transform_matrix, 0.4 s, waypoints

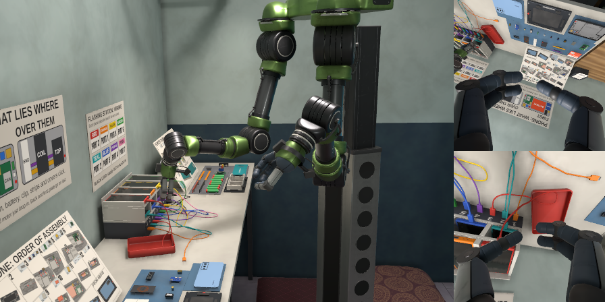R 560 -181 173, 19 -2 -98, 4 100 -1, 20, tips 0 -19 130, 12 18 131, -12 18 131. L 425 450 396, 56 -47 -68, 41 87 -26, 20, tips 0 19 129, 12 -18 130, -12 -18 131. Base. Camera 812 1474 735, -29 -93 -23, -95 30 -3
right matrix: -0.980 0.038 0.193 0.560 0.034 0.999 -0.022 -0.181 -0.194 -0.014 -0.981 0.173; gripper: 0.020; thumb: 0.000 -0.019 0.130; index: 0.012 0.018 0.131; middle: -0.012 0.018 0.131
left matrix: -0.716 0.411 0.564 0.425 0.132 0.873 -0.469 0.450 -0.685 -0.262 -0.680 0.396; gripper: 0.020; thumb: 0.000 0.019 0.129; index: 0.012 -0.018 0.130; middle: -0.012 -0.018 0.131
base: 0.000 0.000 0.000

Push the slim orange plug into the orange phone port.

right matrix: -0.824 -0.542 0.166 0.546 -0.540 0.839 0.057 -0.097 -0.170 -0.043 -0.985 0.136; middle: -0.012 0.019 0.131
left matrix: -0.717 0.410 0.564 0.426 0.129 0.873 -0.470 0.450 -0.685 -0.264 -0.679 0.396; thumb: 0.000 0.020 0.130; index: 0.012 -0.017 0.130; middle: -0.012 -0.018 0.130
